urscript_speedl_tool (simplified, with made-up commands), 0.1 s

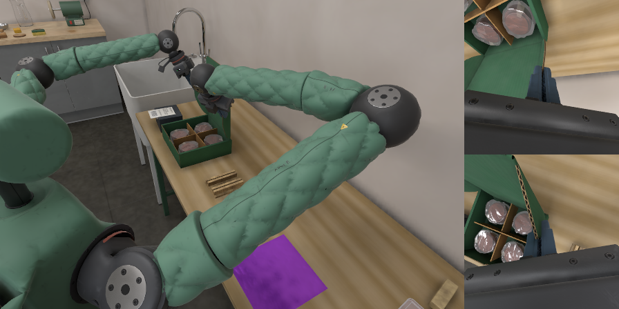R -17 489 877, 27 84 48, 88 -1 -48, 2. L -149 489 1118, 48 88 -2, 7 -1 100, 3. Base. Camera 702, 2 61 79, 100 -3 0

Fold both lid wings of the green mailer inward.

right: speedl(in_tool([0.004, -0.054, 0.004, -0.54, 0.00, 0.87]), a=5)
right: rq_move(248)
left: speedl(in_tool([-0.001, -0.053, -0.004, -0.49, 0.01, -0.89]), a=5)
left: rq_move(249)
set_base([0.000, 0.000, 0.00])
